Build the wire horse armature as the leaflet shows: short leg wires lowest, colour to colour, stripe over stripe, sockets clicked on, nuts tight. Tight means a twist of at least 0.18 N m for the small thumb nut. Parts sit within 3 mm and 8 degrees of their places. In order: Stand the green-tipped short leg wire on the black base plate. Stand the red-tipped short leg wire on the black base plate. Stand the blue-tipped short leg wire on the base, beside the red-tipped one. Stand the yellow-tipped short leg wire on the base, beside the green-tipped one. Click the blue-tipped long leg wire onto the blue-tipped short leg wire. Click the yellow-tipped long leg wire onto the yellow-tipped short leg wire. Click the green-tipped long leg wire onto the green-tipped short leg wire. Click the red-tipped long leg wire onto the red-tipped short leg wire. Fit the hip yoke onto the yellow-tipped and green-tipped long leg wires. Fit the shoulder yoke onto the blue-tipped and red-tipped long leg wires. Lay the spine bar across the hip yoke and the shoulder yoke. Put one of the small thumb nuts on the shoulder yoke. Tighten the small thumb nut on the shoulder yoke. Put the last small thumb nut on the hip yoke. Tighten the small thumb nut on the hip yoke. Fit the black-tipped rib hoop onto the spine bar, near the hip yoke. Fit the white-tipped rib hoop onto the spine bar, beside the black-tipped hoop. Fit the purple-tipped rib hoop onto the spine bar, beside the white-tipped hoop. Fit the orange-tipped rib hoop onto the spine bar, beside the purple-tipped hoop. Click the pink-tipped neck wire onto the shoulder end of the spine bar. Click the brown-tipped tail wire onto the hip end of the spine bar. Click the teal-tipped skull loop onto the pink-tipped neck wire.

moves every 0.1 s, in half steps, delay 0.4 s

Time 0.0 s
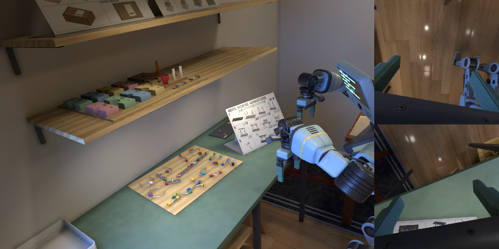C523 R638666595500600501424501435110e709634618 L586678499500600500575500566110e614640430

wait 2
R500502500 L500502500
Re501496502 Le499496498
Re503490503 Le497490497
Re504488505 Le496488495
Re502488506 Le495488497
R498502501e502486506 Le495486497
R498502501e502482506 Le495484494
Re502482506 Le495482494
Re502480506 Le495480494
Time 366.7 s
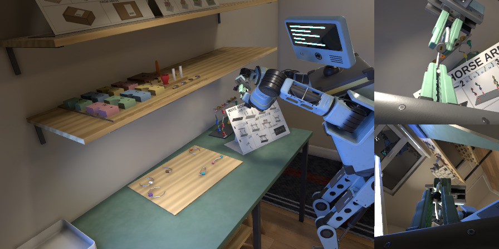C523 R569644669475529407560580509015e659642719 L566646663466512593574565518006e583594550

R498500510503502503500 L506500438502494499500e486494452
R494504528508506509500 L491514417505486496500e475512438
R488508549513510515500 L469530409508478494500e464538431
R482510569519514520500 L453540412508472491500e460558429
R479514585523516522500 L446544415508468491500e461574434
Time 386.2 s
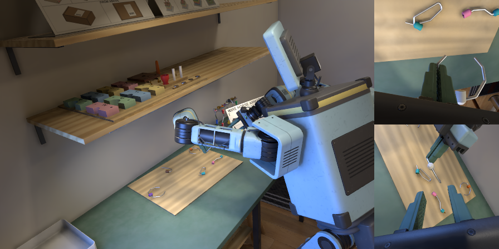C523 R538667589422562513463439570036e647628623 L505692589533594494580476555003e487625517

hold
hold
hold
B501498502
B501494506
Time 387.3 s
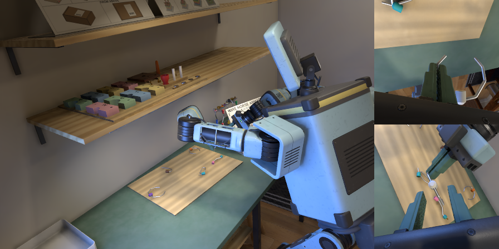C523 R533671589423563510461440570036e642631624 L514689590539591491579472555003e490624520

B508466531
B509464532
B509463533
B509463534
B509463534
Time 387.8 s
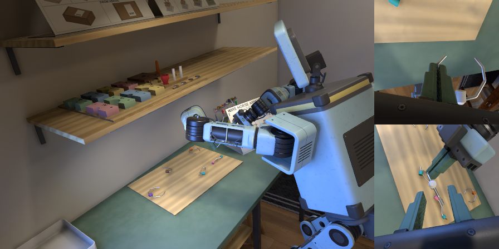C523 R536671591422563503455440566036e641631635 L517689591540592494573472562003e499624518

B508464533
B508466532
B508468530
B507470527
B506473524
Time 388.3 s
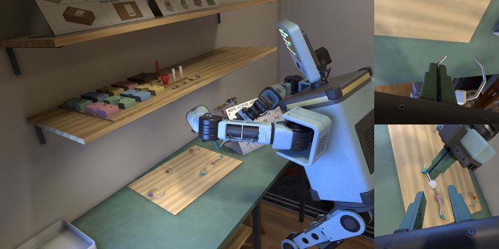C523 R540671594422562494447440560036e639631651 L521689591540592499565472570003e512624517

B505477521
B504481517
B503486513
B502490509
hold
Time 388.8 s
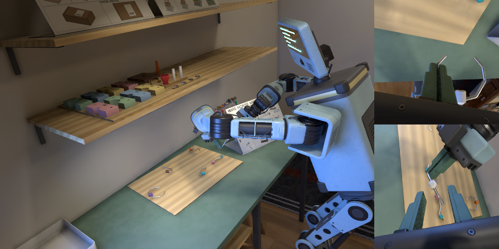C523 R543671597423562485441440554036e635631664 L524689592540592503557472577003e523624518

hold
hold
hold
hold
hold
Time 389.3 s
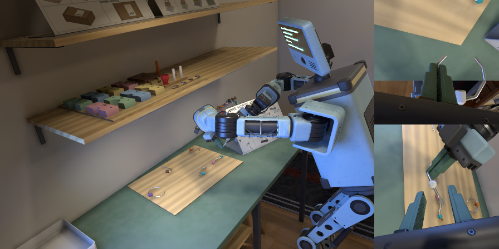C523 R544671598424562482439440552036e633631669 L526689593540592505554472579003e528624518

hold
hold
R492514494500498500500
R483526488
R473534486500498500500
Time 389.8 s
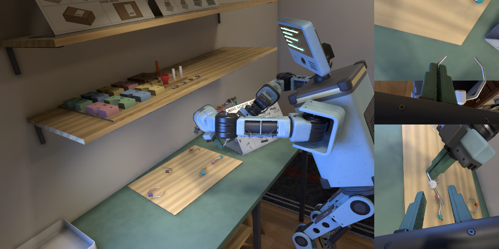C523 R544671598424562482439440552036e633631669 L526689593540592505554472579003e528624518

R469530487501498502500
R474524490
R482518494
hold
R497502500
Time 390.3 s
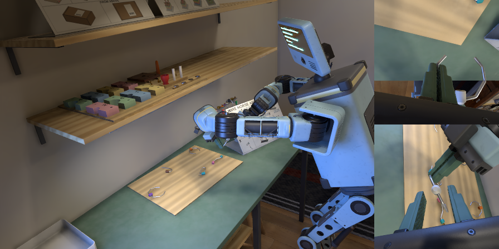C523 R539677595424562481438440551036e631634666 L526689593540592505554472579003e528624518

R498500501
hold
R500500500500500500464
hold
hold
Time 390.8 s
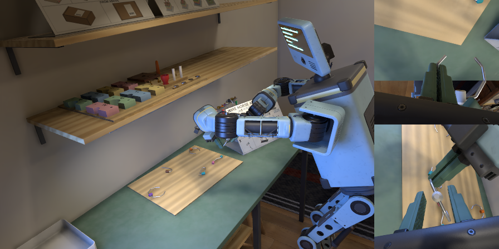C523 R536680594424562481438440550036e628637663 L526689593540592505554472579003e528624518

hold
hold
hold
hold
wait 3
L500500500500500500517
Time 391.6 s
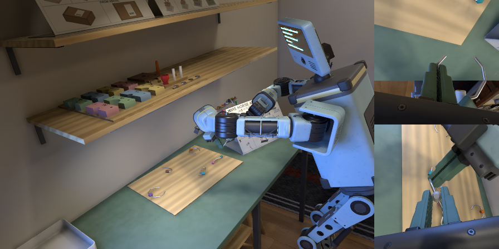C523 R536680594424562481438440550015e628637663 L526689593540592505554472579003e528624518

hold
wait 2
L494488499
L485466497
R505496512500504500500 L471458493498508501500
R510486534500512500500 L459470482494522505500
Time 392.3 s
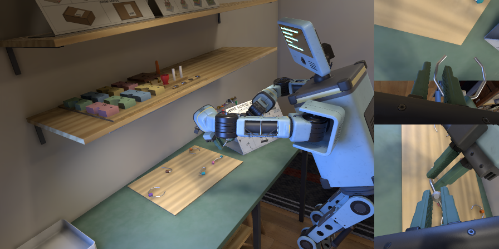C523 R536680594424562481438440550015e628637663 L526689593540592505554472579020e528624518

R517476561498522501500e527486527 L457490476491532508500
R520466584497532503500e536482535 L459508472489534509500
R515460597495536504500 L461520472489536509500
R500458601495538507500 L461524472491536508500
R482458601493536511500 L460520473491536508500
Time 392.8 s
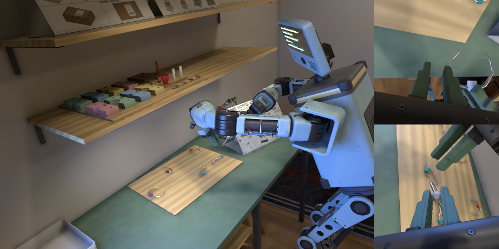C523 R537678599423562486441440554015e630637665 L519682590538592499562475574020e528622520

R465462599492536512500 L461520472489536509500
R455466599490536513500e503498503 L463522474489536509500e505500519
R451464598490534513500e496494498 L460522473489536509500
R452462596490534513500e492496494 L458518475490536510500
R455462597489536512500e487496490 L458518475490536510500
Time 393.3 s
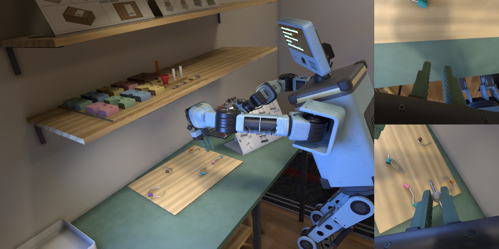C523 R538668622419558506463440571015e639634673 L509686583529594481583485554020e529623526

R465468596488534510500 L461520475491536508500
R478472599489534512500 L461522475491536508500
R493474599490536513500 L460518476491536508500
R510482598493536514500 L461520475489536509500
R522488599493534514500 L460520476489536509500
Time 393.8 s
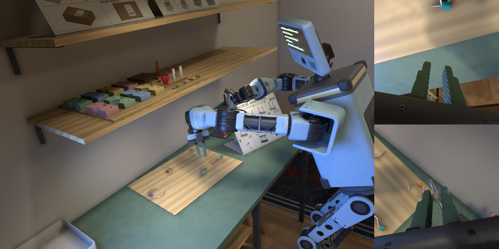C523 R525658649418550528496446584015e638633672 L499691576512593465597497524020e530624530

R530490602492534512500 L460518476489536509500
R534494604489534512500e523500515 L458520477492536509500e498498491
R540500605489534512500 L458518477492536509500
R544506604488534510500 L459518479491536508500
R548514606484532508500 L461520478489536509500e494516477
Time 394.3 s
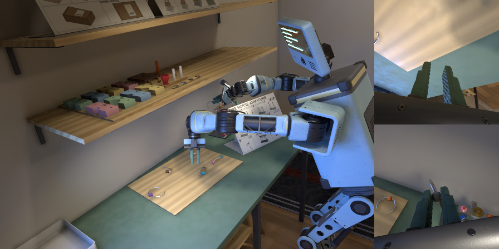C523 R525653678426545551532457584015e639634673 L487697568490588454599505487020e530626530

R551514600481528508500 L459518479490536510500
R561518593478526508500 L459518479492536509500
R560522583472522507500 L461518481491536508500e494516471
R553522573468520503500 L461518481491536508500e493520469
R539514563467518498500 L459518479491536508500
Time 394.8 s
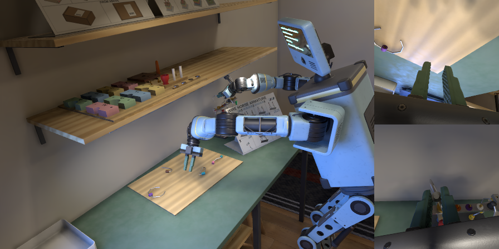C523 R535654704439546565558470576015e645636677 L477702563470583453590509457020e529627527

R523506553466516494500 L459518479492536509500e495514465
R513504544470514491500 L460518483492536509500e496520464
R508502535475512492500 L460520483489536509500
R506502526481508495500 L461520481489536509500
R504506517486506496500 L462518482492536509500e499518462
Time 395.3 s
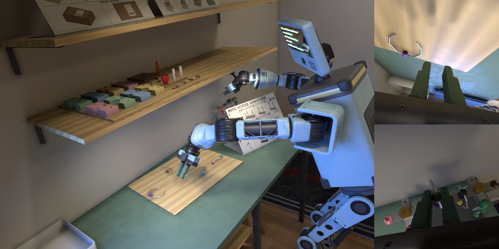C523 R549659726451561562573491567015e652637681 L466707557449576460570510429020e528631519

R502506509493504498500 L462516482492536509500e499518462
L462518482491536508500e500514466
R501502502 L466516484491534508500e501514470
L471512487494528508500e503518472
L477510491497522505500e502518475
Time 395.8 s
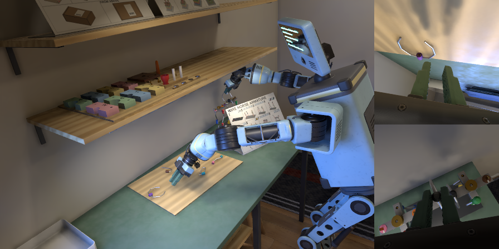C523 R551660735461577551579500561015e642631676 L454712552431567475539506408020e527635510

L484510493497516503500
L491504495497510503500
L497500500
hold
hold
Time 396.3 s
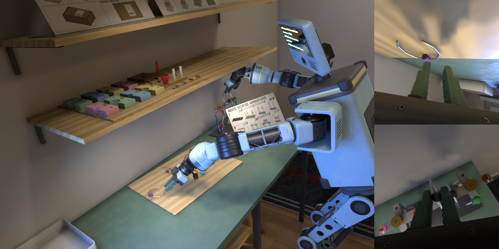C523 R551660735461577551580500560015e642631675 L447716548422562489515501401020e528640502

hold
R496510498502498499500
R493522498503496497500 L500500500
R494534499
R497538500
R499538498
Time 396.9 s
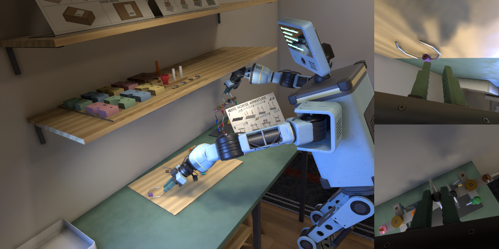C523 R551660735461577551580500561015e642631675 L446716548421561491511499401020e528640501

R500532500
R500524500
R500516500
R500508500
hold
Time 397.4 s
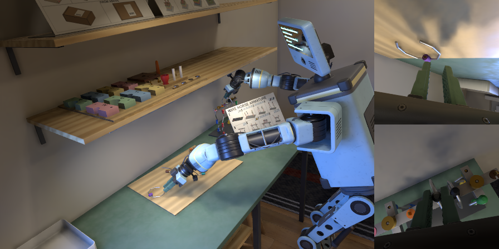C523 R550670735461576551579499562015e642635675 L446716548421561491511499401020e528640501

R500500500
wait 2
R498504501
R498506501497498500500
R498510501
R500510500
R500510500
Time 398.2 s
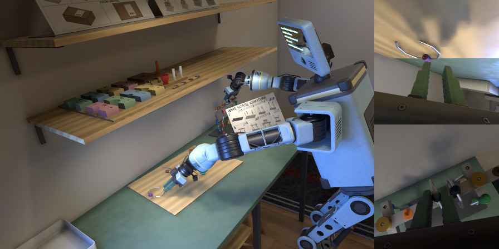C523 R550673735461576551579499562015e642637675 L446716548421561491511499401020e528640501

R500508500
R500510500
R498510501
R500506500
R500506500
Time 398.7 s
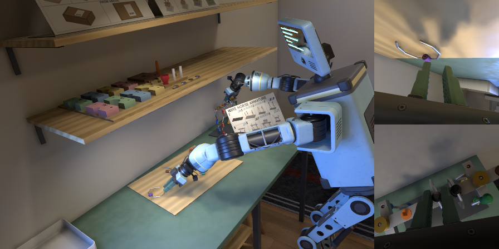C523 R550674735460577550578499563015e641638675 L446716548421561491511500401020e528640501

R498508501
R498508501
R500512500
R500516500500500500500
R498520501
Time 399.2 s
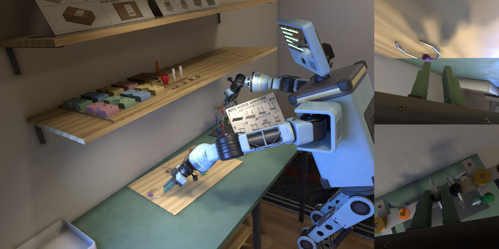C523 R550677735461577550578499563015e641639675 L446716548421561491511499401020e528640501

R498526501
R498502501500500500500
hold
hold
hold
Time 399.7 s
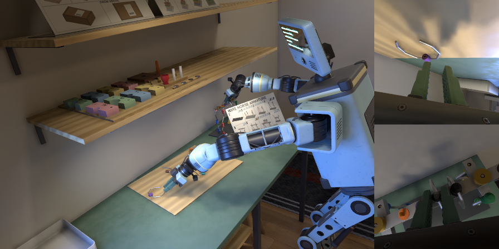C523 R550677735460576551578499562015e642639675 L446716548421561491511500401020e528640501

hold
R498500501500500500510 L500500500500500500504
R498500501500500500506
hold
hold
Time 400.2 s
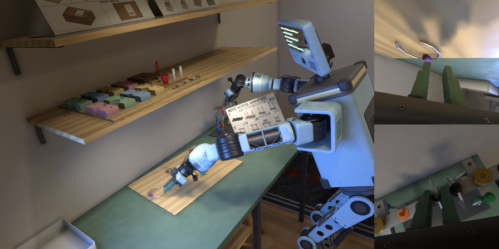C523 R550677735460576551578500562015e642639675 L446716548421561491511499401020e528640501

R503496497 L494504499
R508486491 L476512493500502500500
R513478484 L460524489502502499500
R515472480 L451532488502502499500
R515472480 L454532491
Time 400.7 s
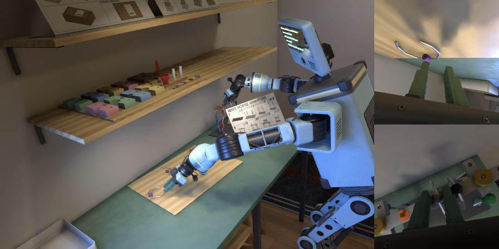C523 R550677735460576551578500562021e642639675 L446716548421561491511499401024e528640501

R511476485 L464526494
R508484491 L475518498
L487510500
R502498499
hold
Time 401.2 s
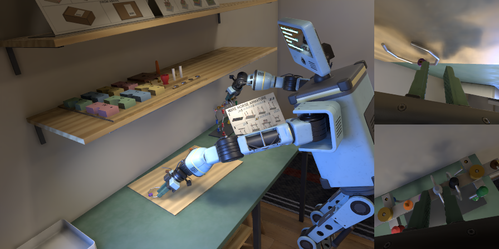C523 R553671731460576551578500562021e648638679 L436722545422562493509500400024e529647508

hold
L500500497500500500476
hold
L500500500
hold
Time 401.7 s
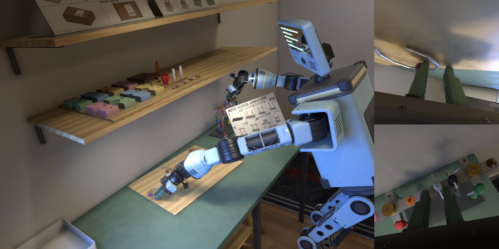C523 R554669730460576551578500562021e649638680 L433725545422562493509500400024e529650512

hold
hold
R500500500500500500515 L500474500
L504450505502500499500
R502500499 L524436519512494493500
L546440534523488487500
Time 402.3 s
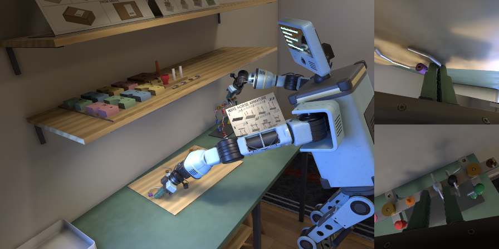C523 R554669730460576551578500562021e649638680 L433725545422562493509500400003e529650511

L560450544527486483500e496452467
L565464547529486481500e498462476
L566468549530486480500
L563468549530486480500
L563468549530484480500
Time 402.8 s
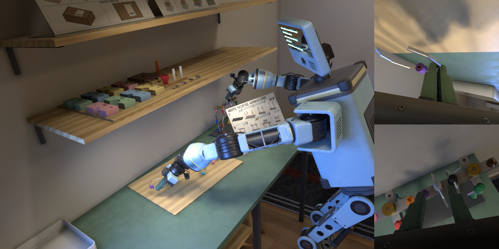C523 R554669730460576551578500562036e650638680 L438713549425566495513508401003e528641504

L565468550530484480500
L566470549530486480500
L568470551530486480500
L568470551530484480500e501486492
L565470550528484480500e500486497
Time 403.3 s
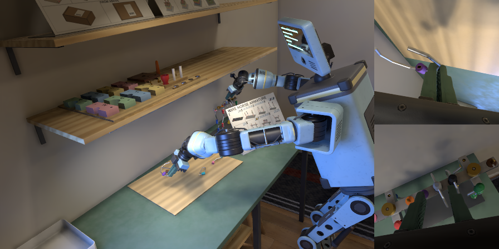C523 R554669730460576551578500562036e650638680 L455704562437577506529531410003e528633498

L565470550528486480500e500492497
L566470552530486480500e500496497
L568472551530484480500e500498497
L569474552528484480500e500498500
L568474551528486480500
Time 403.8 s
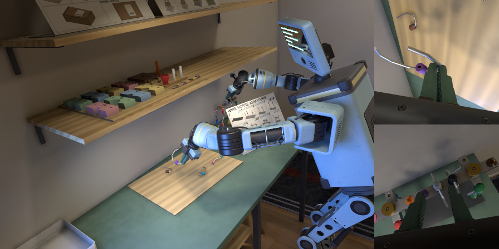C523 R554669730460576551578500562036e650638680 L472696575449584521548548426003e528630495

L565474550529486479500
L563474549529484479500
L562474547528484480500
L559474547528486480500
L555476545528486480500e499502506
